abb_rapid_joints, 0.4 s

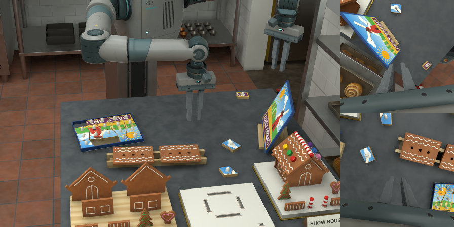R joints 93 36 -90 93 -88 91 -100, 652 -200 110, 0 0 -100, -39 -92 0, 22. L joints 112 23 -105 74 111 -90 -22, 701 146 239, 0 0 -100, -94 -34 0, 22. Torso joints 667. Base. Camera 1844 -1159 1048, -69 50 -52, 57 82 3
T_ROB_R: MoveAbsJ [92.9,35.9,-90.0,92.9,-87.9,91.5,-100.1], vmax, fine, tool0;
T_ROB_R: g_MoveTo 22.2;
T_ROB_L: MoveAbsJ [112.2,23.2,-105.0,74.3,111.0,-89.9,-21.8], vmax, fine, tool0;
T_ROB_L: g_MoveTo 22.0;
Set_torso [666.8];
Set_base [0.0,0.0,0.0];

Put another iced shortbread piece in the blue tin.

T_ROB_R: MoveAbsJ [92.2,33.1,-90.2,89.0,-88.4,90.9,-92.7], vmax, fine, tool0;
T_ROB_L: MoveAbsJ [112.2,23.2,-105.0,74.2,111.0,-89.9,-21.9], vmax, fine, tool0;
Set_base [0.1,0.1,0.0];
